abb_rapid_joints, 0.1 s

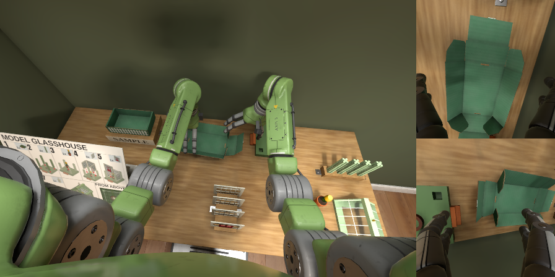R joints -6 9 36 65 144 139 44, 542 -75 884, -3 28 -96, -8 96 28, 126, tips 18 -73 147, 18 73 147, -18 73 147, -18 -73 147. L joints -8 -1 47 58 48 -131 -120, 528 139 847, 0 0 -100, 100 8 0, 126, tips 19 100 128, 18 -102 129, -18 -102 129, -18 102 129. Torso joints 732. Base. Head 8 60. Camera 100 9 1561, 49 7 -87, 14 -99 0
T_ROB_R: MoveAbsJ [-6.5,8.7,36.3,64.7,143.9,139.0,44.3], vmax, fine, tool0;
T_ROB_R: g_MoveTo 126.1;
T_ROB_R: Set_thumb [18.2,-73.2,146.9];
T_ROB_R: Set_index [18.4,73.4,146.8];
T_ROB_R: Set_middle [-18.4,73.3,147.0];
T_ROB_R: Set_ring [-18.4,-73.5,146.9];
T_ROB_L: MoveAbsJ [-7.5,-1.0,47.4,57.8,47.5,-130.9,-120.3], vmax, fine, tool0;
T_ROB_L: g_MoveTo 126.1;
T_ROB_L: Set_thumb [18.5,99.8,127.6];
T_ROB_L: Set_index [18.4,-102.3,128.9];
T_ROB_L: Set_middle [-18.4,-102.0,128.8];
T_ROB_L: Set_ring [-18.4,102.2,128.8];
Set_torso [731.6];
Set_base [0.0,0.0,0.0];
Set_head [8.0,60.0];

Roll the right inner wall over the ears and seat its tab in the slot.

T_ROB_R: MoveAbsJ [-5.5,7.5,36.6,65.8,144.1,138.8,44.0], vmax, fine, tool0;
T_ROB_R: g_MoveTo 124.2;
T_ROB_R: Set_thumb [18.2,-66.2,146.9];
T_ROB_R: Set_index [18.4,70.5,146.8];
T_ROB_R: Set_middle [-18.4,70.3,147.0];
T_ROB_R: Set_ring [-18.4,-70.5,146.9];
T_ROB_L: MoveAbsJ [-7.9,-1.3,46.5,58.5,47.0,-130.1,-122.9], vmax, fine, tool0;
T_ROB_L: Set_thumb [18.5,101.4,126.2];
T_ROB_L: Set_index [18.4,-102.6,128.6];
T_ROB_L: Set_middle [-18.4,-102.3,128.5];
T_ROB_L: Set_ring [-18.4,102.3,128.7];
Set_base [0.1,0.0,0.0];
Set_head [8.0,59.9];
